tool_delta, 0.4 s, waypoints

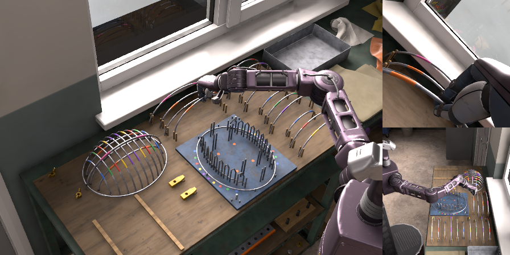R 72 1122 1187, -12 98 14, -69 -19 70, 0, tips 13 33 105, 18 42 105, 4 41 104, -10 39 102, -24 40 92. Base. Camera 1269, 2 73 68, 100 -3 0

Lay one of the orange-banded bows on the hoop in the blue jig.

R500505479500500500501t502507497i500497499m500500500r500500500l500500500 B500500500
